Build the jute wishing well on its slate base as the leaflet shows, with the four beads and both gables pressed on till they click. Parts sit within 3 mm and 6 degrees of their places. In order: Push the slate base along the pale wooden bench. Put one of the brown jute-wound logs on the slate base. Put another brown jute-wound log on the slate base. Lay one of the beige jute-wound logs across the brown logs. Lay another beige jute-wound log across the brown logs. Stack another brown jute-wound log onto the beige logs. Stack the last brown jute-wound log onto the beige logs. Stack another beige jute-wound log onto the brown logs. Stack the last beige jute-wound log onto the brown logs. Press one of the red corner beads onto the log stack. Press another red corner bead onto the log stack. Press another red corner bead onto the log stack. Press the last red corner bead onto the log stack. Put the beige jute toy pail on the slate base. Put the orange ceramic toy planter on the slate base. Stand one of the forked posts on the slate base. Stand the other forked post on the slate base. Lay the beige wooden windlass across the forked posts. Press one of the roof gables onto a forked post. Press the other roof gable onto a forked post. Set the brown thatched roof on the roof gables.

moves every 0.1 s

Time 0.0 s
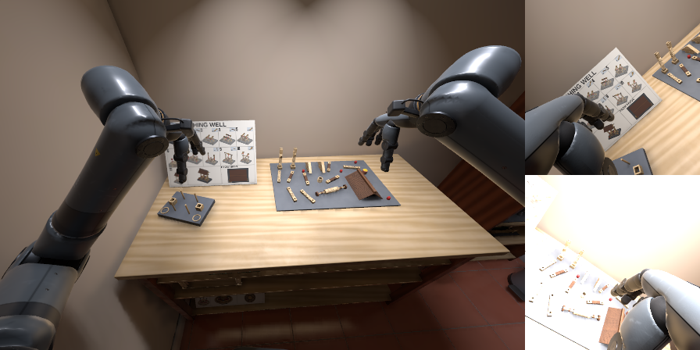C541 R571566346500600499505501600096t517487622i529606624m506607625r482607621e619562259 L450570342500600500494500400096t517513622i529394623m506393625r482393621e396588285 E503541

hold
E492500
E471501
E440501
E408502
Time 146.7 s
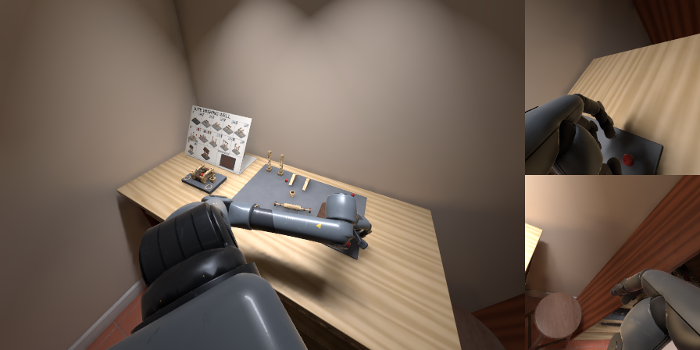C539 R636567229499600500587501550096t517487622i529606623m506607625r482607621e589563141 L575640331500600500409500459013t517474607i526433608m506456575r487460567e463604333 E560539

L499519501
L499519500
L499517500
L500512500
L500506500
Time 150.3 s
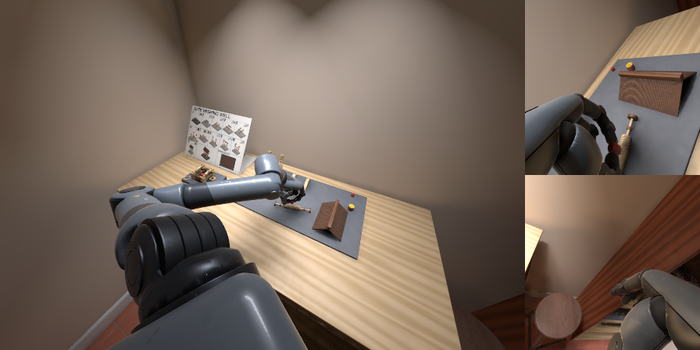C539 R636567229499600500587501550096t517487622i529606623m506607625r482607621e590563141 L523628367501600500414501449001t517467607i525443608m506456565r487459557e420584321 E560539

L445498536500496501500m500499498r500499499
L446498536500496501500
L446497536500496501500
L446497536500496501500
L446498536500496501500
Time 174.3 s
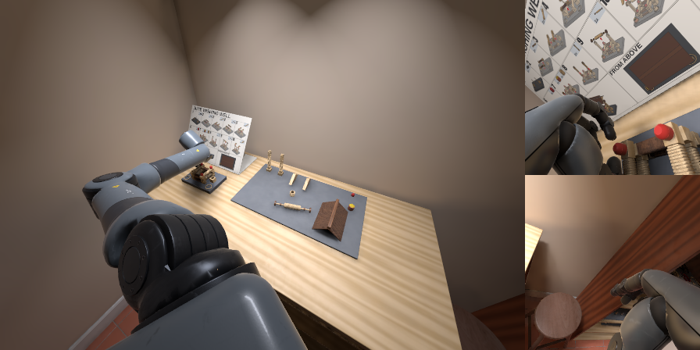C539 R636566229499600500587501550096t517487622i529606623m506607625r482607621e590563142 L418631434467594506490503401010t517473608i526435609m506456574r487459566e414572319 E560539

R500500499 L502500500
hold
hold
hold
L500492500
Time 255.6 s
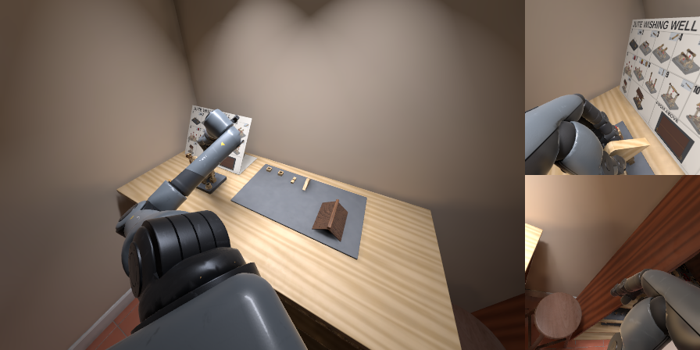C539 R636567229499600500587501550096t517487622i529606623m506607625r482607621e590563141 L445602415512596525585503447009t517467623i525440625m506443625r486458556e423594316 E560539

R500500500 L461496498
L481508499
L495513500
L500508500
L500502500
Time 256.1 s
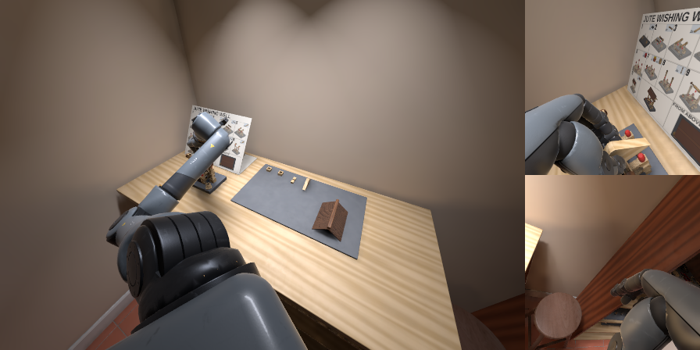C539 R636567229499600500587501550096t517487622i529606623m506607625r482607621e589563141 L437604414511596525585504447009t517467623i525440625m506443625r486458556e420595311 E560539

hold
hold
L500500500501501500500
L500500500501503501500
R500500501 L499499499501504501500
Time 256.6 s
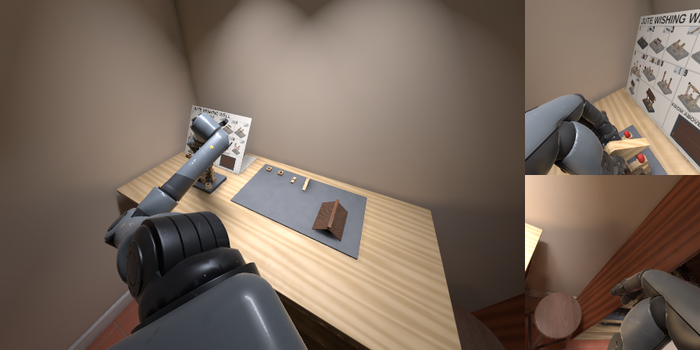C539 R636566229499600500587501550096t517487622i529606623m506607625r482607621e590563141 L437604414511596525584505446009t517467623i525440625m506443625r486458556e419595311 E560539

L498499499501504501500
L499500500501503500500
L500500500
hold
hold
R500500499 L501500500
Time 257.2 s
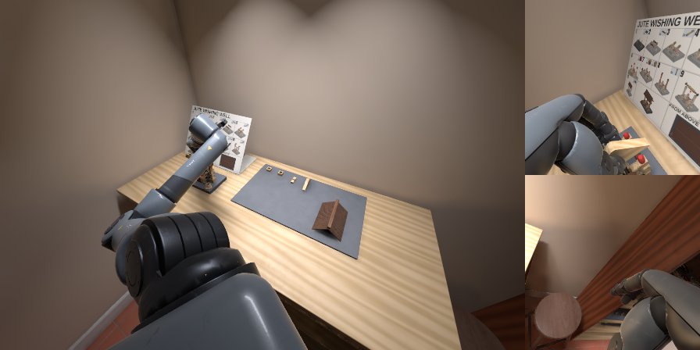C539 R636566229499600500587501550096t517487622i529606623m506607625r482607621e590563142 L437604414511596526582506442009t517467623i525440625m506443625r486458556e419595309 E560539

hold
L501501500
L501502500500501500500
L501504500
L500505500
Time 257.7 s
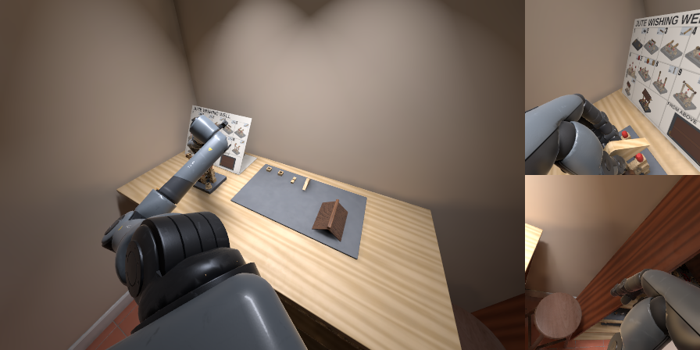C539 R636566229499600500587501550096t517487622i529606623m506607625r482607621e590563142 L437606414512596526581506442009t517467623i525440625m506443625r486458556e419595309 E560539

L500506500
L500506500
hold
hold
hold
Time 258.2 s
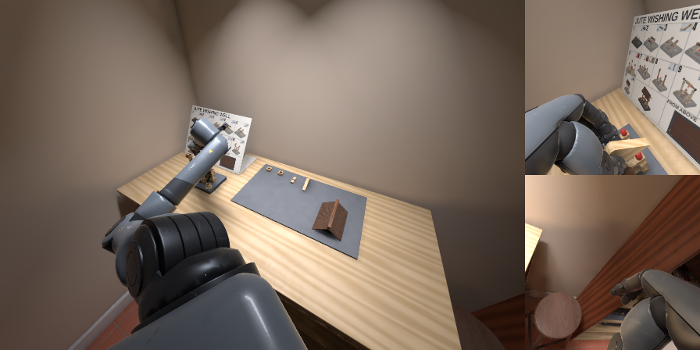C539 R636566229499600500587501550096t517487622i529606623m506607625r482607621e590563142 L437607414512596526581506442009t517467623i525440625m506443625r486458556e419596308 E560539

hold
L500502500
L500505500
L500506500
L500506500
hold
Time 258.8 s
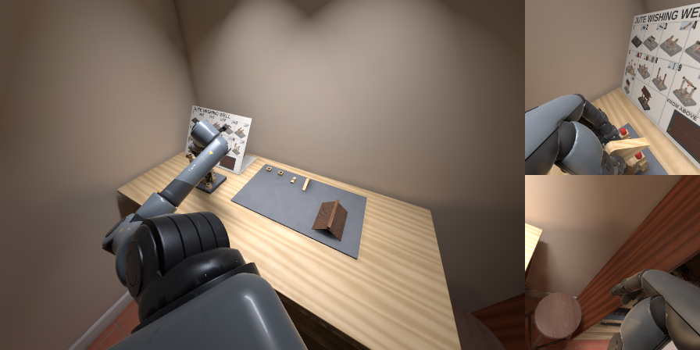C539 R636567229499600500587501550096t517487622i529606623m506607625r482607621e590563142 L437608415512596526581506442008t517467623i525441624m506443625r486458556e419597308 E560539

hold
L500502501
L500499500
L500496501e497496501
L500495500
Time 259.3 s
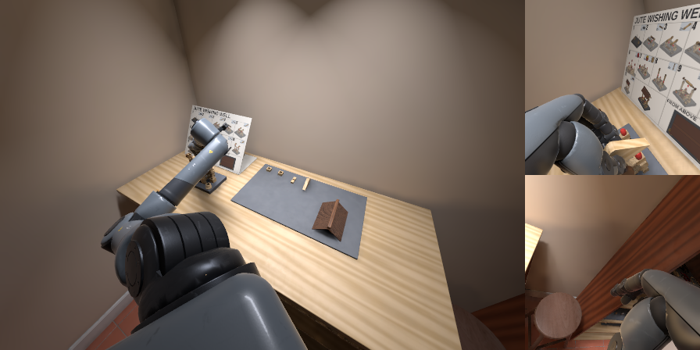C539 R636566229499600500587501550096t517487622i529606623m506607625r482607621e590563141 L437607414512596526581506442009t517467623i525441624m506443625r486458556e419596308 E560539

L500496499
hold
hold
hold
L500503501
L500505500
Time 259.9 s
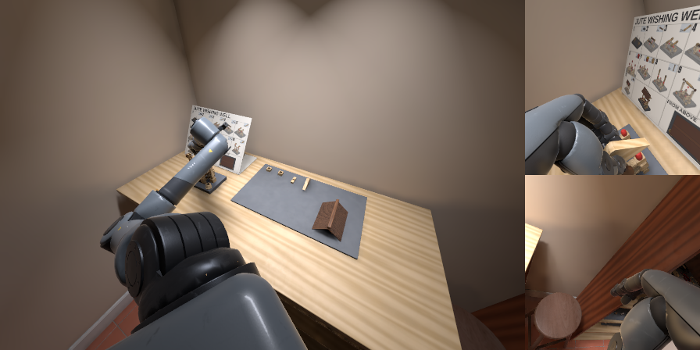C539 R636566229499600500587501550096t517487622i529606623m506607625r482607621e590563142 L437607414512596526581506442009t517467623i525441624m506443625r486458556e418595308 E560539

hold
L500501500
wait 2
Lt501485495i499508497m500507497
Lt500495499i500503499m500503499
Lt500501500i500499500m500499500
Lt500501500i500499500m500499500
Lt500501500i500498500m500498500
Lt500502500i500498500m500498500
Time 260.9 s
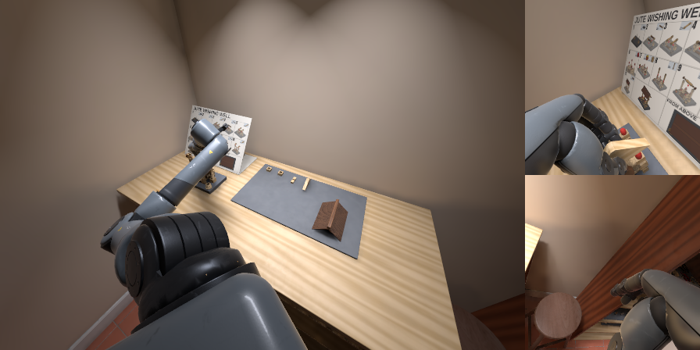C539 R636566229499600500587501550096t517487622i529606623m506607625r482607621e590563142 L437608414512596526581506442013t516469624i525438625m506441625r486458556e418596308 E560539

Lt500505500i501494500m500493500r500501502
Lt500506500m500492500r500501505
Lt500503500m500494500r500502506
Lr500502506
Lr500501505
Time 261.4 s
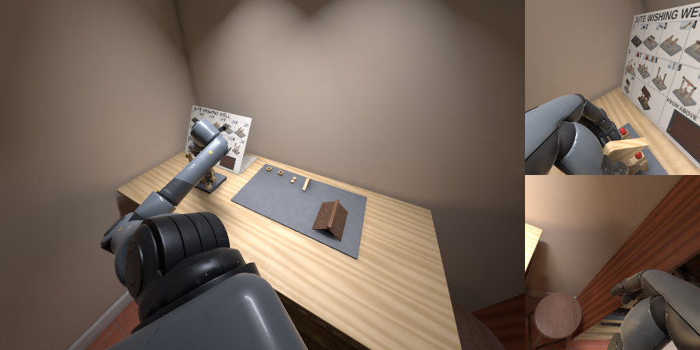C539 R636566229499600500587501550096t517487622i529606623m506607625r482607621e590563142 L437608414512596526581506442025t516474624i525433625m506433625r487460562e418596308 E560539

Lr500500504
hold
hold
L500493500
L500485500
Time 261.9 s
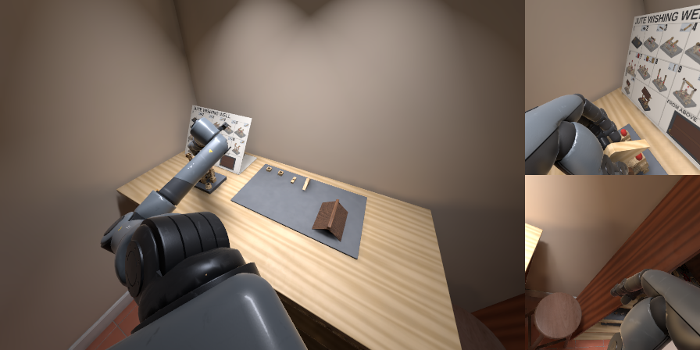C539 R636566229499600500587501550096t517487622i529606623m506607625r482607621e590563142 L437606414512596526581506442024t516474624i525433625m506433625r487460566e419596308 E560539

L500481499
L502479499
L509472499
L519469499501500499500e503490515
L538483497502500498500e507495514
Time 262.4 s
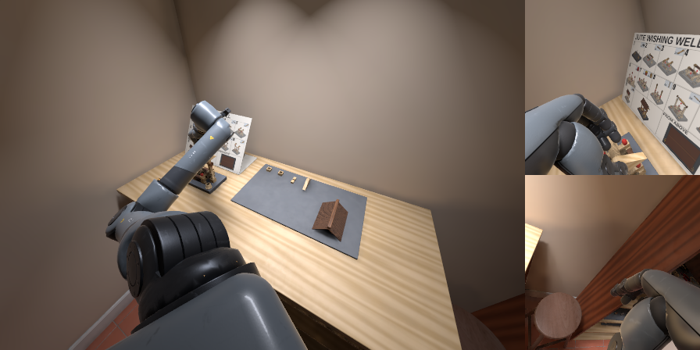C539 R636566229499600500587501550096t517487622i529606623m506607625r482607621e590563142 L443593414513595527581506442024t516474624i525433625m506433625r487460566e420592314 E560539

L555502494502499498500e513503514
L563514493503499498500e517508514
L563519494503500497500e518508514
L562520495503500497500e520507515
L562520494503500497500e523507517
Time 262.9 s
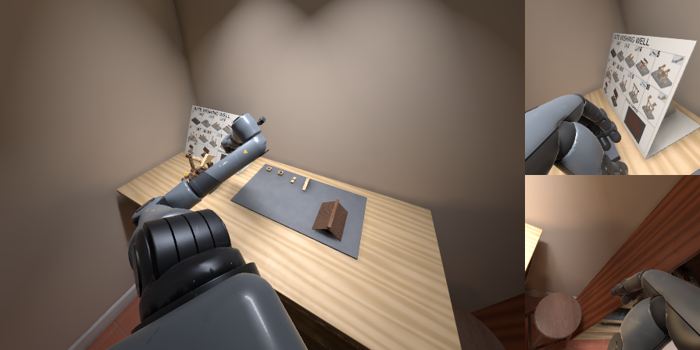C539 R636566229499600500587501550096t517487622i529606623m506607625r482607621e590563142 L473600410516593532582506443024t516474624i525433625m506433625r487460566e428595321 E560539

L561521494503500497500e526507517
R500500500 L561521495503500497500e529507517
L561520495503500497500e532507517
L562520494503500497500e536509516
L563520493503500497500e540509514
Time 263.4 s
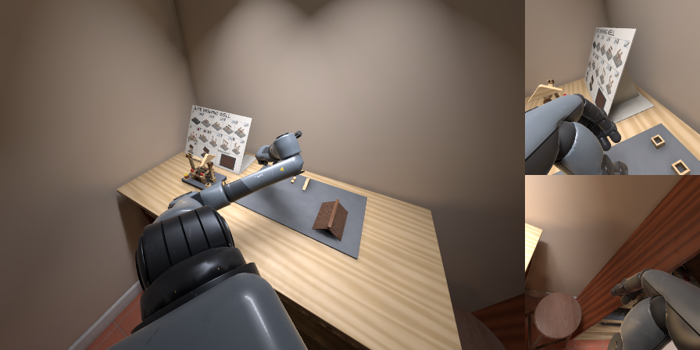C539 R636566229499600500587501550096t517487622i529606623m506607625r482607621e590563142 L510612407520590538583505444024t516474624i525433625m506433625r487460566e445599331 E560539

L563521493503500497500e543509511
L562521494503500497500e545509508
L561520494503500497500e546508505
L557519494503500497500e544506502
L549518495502500497500e539505500
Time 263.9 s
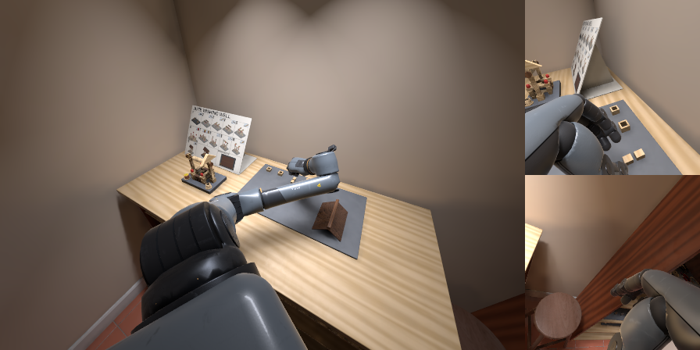C539 R636567229499600500587501550096t517487622i529606623m506607625r482607621e590563141 L543623403524587543584504446024t516474624i525433625m506433625r487460566e470603335 E560539

R500500499 L533518497502500498500
L516517498
R499499501 L503511500
hold
hold
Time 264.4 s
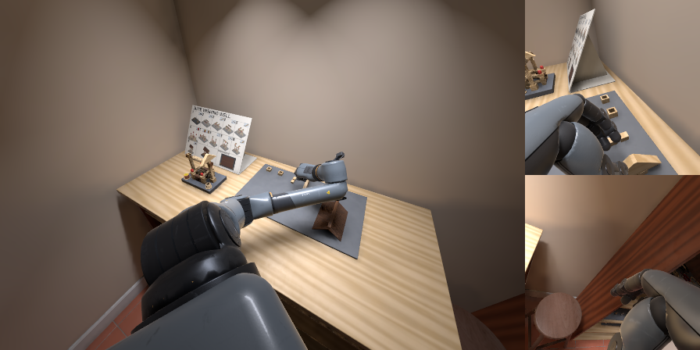C539 R636566229499600500587501550096t517487622i529606623m506607625r482607621e590563142 L550629403525586544584504446024t516474624i525433625m506433625r487460566e477605333 E560539

L500500500
R500500498 L502501500
R500500499 L504504503
L504508508
L505512512
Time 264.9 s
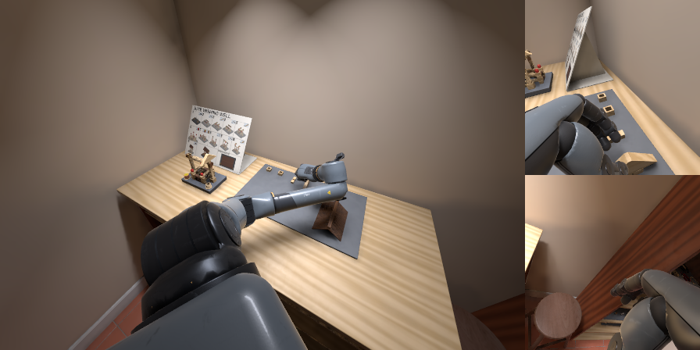C539 R636566229499600500587501550096t517487622i529606623m506607625r482607621e590563142 L551631405525586544584504446024t516474624i525433625m506433625r487460566e479605334 E560539

R500500500 L507514512500501499500
L505515508
L502515503
L500513501
L500510500
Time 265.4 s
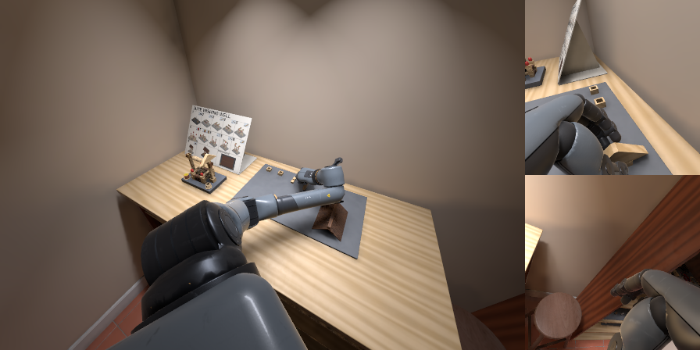C539 R636566229499600500587501550096t517487622i529606623m506607625r482607621e590563142 L553639408526586544583503445024t516474624i525433625m506433625r487460566e482605333 E560539

L500506500
hold
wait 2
Lt500495500i500505500m500506500
hold
Lt500495500i500505500m500506500
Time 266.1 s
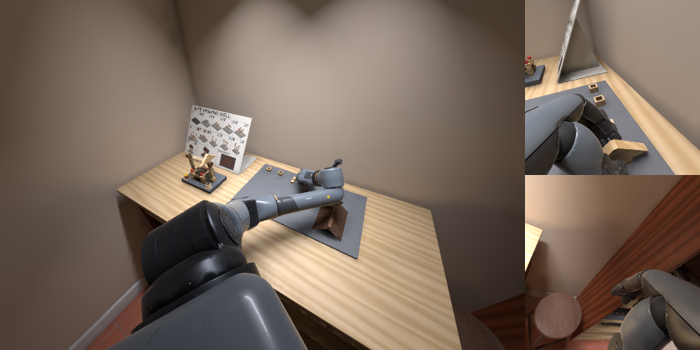C539 R636566229499600500587501550096t517487622i529606623m506607625r482607621e590563142 L553640408526586544583503445017t516471624i525436625m506437625r487460566e482606332 E560539

Lt500495500i500505500m500506500
Lt500496500i500505500m500506500
Lt500501500i500505500m500506499
Lt501495498i500502499m500503498
Lt502486496i500505498m500505497r500500498
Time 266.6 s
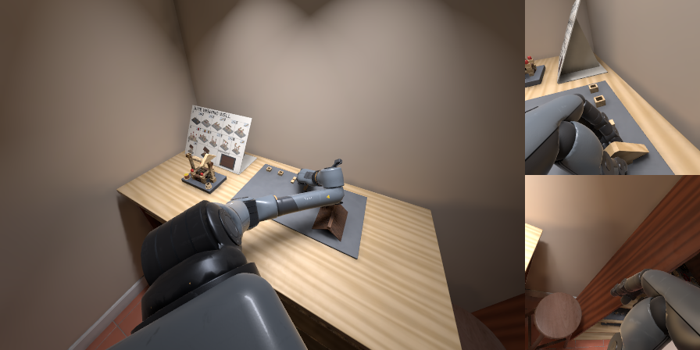C539 R636566229499600500587501550096t517487622i529606623m506607625r482607621e590563142 L553640408526586544583503445011t516470624i525441625m506443625r487460566e482606332 E560539

Lt503477492i499507497m500507496r500500497
Li499509496m500509495
Lt502479492i499510496m500510495r500500497
L499496500t502480493i499511496r500500497
L500491500
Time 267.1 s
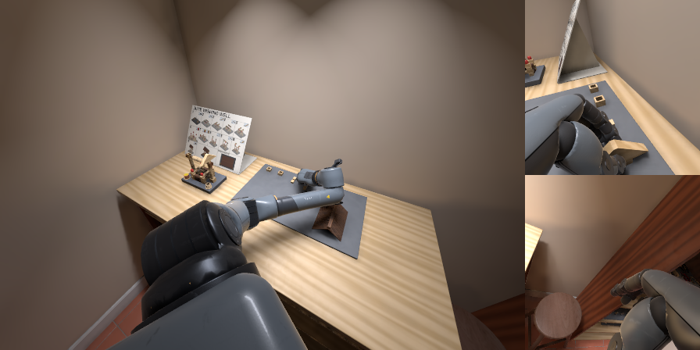C539 R636566229499600500587501550096t517487622i529606623m506607625r482607621e590563142 L553640408526586544583503445008t517466623i525440624m506442625r487460563e482606332 E560539

L499484500r500500497e499494505
L497478501e497493506
L488475502e489494506
L472475504r500499498
R499499501 L456476507500499500500
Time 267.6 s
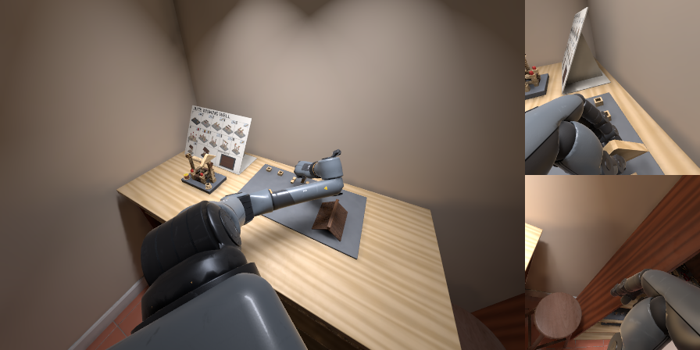C539 R636567229499600500587501550096t517487622i529606623m506607625r482607621e589563141 L547628409526586544583503445008t517466623i525440624m506442625r487460559e476603335 E560539

L445480509
L442483509t502480493r500499499
R500500500 L442482508e451491495
R501500498 L442481508e453489493
L442481508e456490489
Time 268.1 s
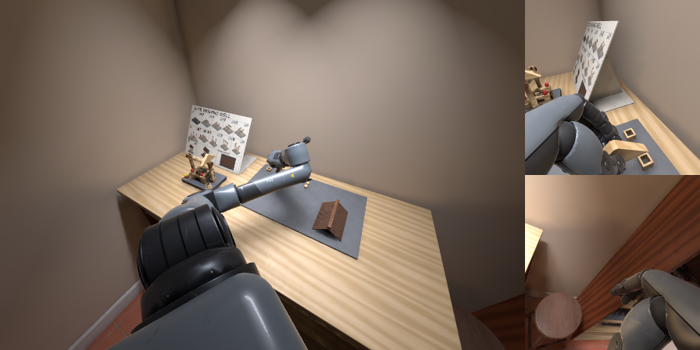C539 R636566229499600500587501550096t517487622i529606623m506607625r482607621e590563142 L516618414526586544584503445008t517466623i525441624m506442625r487458557e450599333 E560539

R500500499 L441482507e460491485
L440482507500499501500e463491483
L441482508e466492482
L441482508e470493481
L441482508e474494481
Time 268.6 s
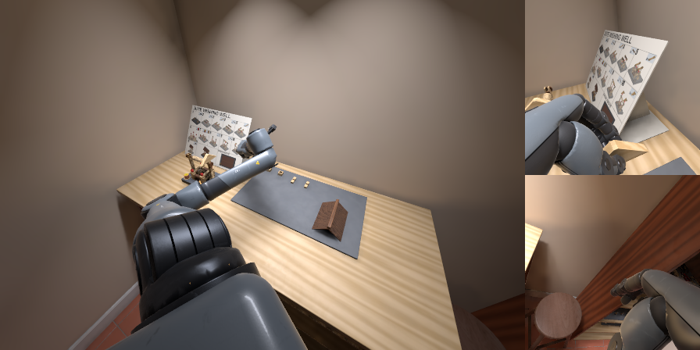C539 R636566229499600500587501550096t517487622i529606623m506607625r482607621e590563141 L484608419525586544584503446008t517466623i525441624m506442625r487458557e431595323 E560539

L441482508500499500500e477494481
L440482508e479494482
L441482507e482494484
R500500501 L440482507500499501500e485494486
L440481508e487492489
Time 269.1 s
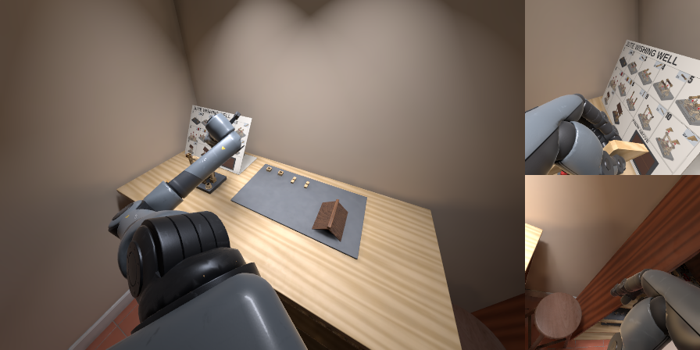C539 R636566229499600500587501550096t517487622i529606623m506607625r482607621e590563142 L452598423525586544584503446008t517466623i525441624m506442625r487458557e420592314 E560539

L440482508e488491490
R500500499 L441482507501499500500e490491493
L442486507e491492494
L441493507e492492495
L450508506500499501500
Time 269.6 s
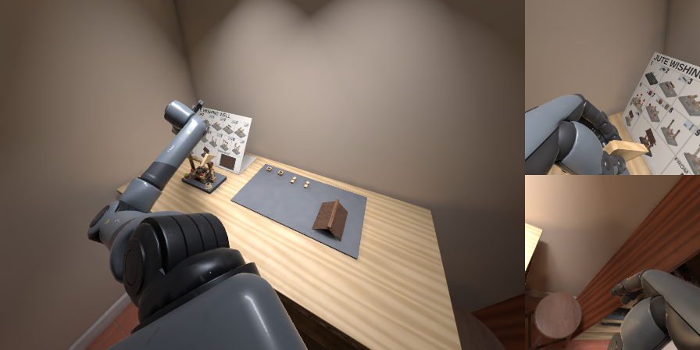C539 R636566229499600500587501550096t517487622i529606623m506607625r482607621e590563142 L423591427525586545585503447008t517466623i525441624m506442625r487458557e414587310 E560539

L466527504
L482535502
L493529501
R500500500 L499518500
L501508500
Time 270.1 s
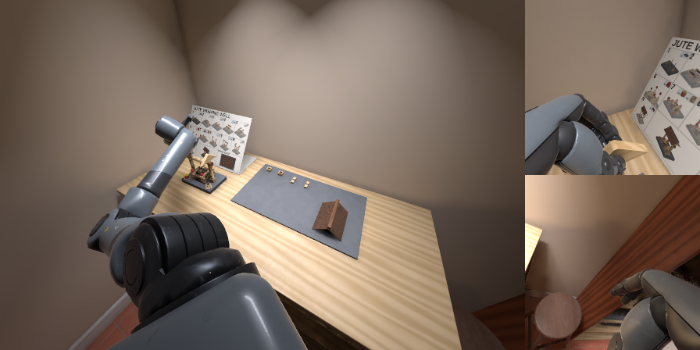C539 R636566229499600500587501550096t517487622i529606623m506607625r482607621e590563141 L410604429524586545585504447008t517466623i525441624m506442625r487458557e415591307 E560539

hold
hold
L500501499501501500500
L500502498503501500500
L500504499502501500500
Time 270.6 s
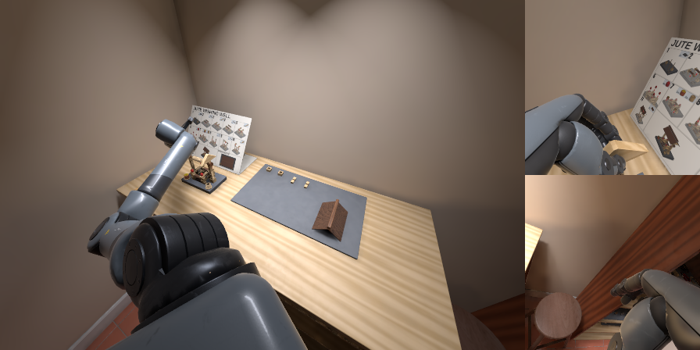C539 R636566229499600500587501550096t517487622i529606623m506607625r482607621e590563141 L410605429524585547585505447008t517466623i525441624m506442625r487458557e415592306 E560539

R500500501 L499505500
R500500501 L499506500
L500505500
L500503500
hold
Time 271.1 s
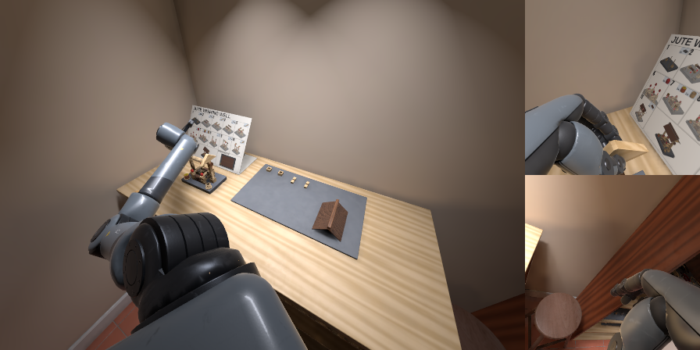C539 R636566229499600500587501550096t517487622i529606623m506607625r482607621e590563142 L409608429524585547584505446008t517466623i525441624m506442625r487458557e415593305 E560539

R500500499 L501500500
hold
hold
hold
L500502500e498498498
L500504499
